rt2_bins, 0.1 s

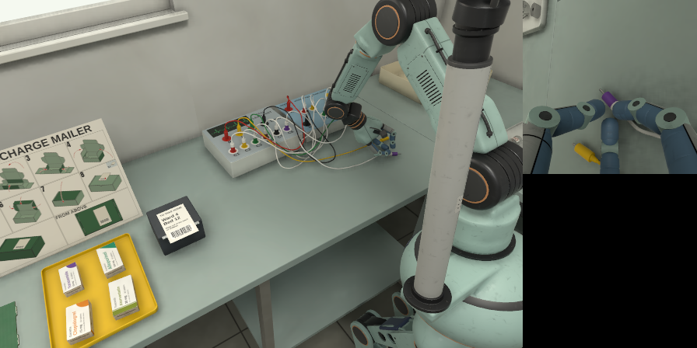R 349 -152 32, -37 -61 -70, 36 60 -71, 9, tips 0 -14 145, 10 6 144, -10 6 144. Base. Camera -297 667 785, 67 -35 -65, -51 -86 -6

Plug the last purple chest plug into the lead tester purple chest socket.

0 127 127 124 128 128 129 225 128 125 129 133 130 130 123 130 130 128 128 128
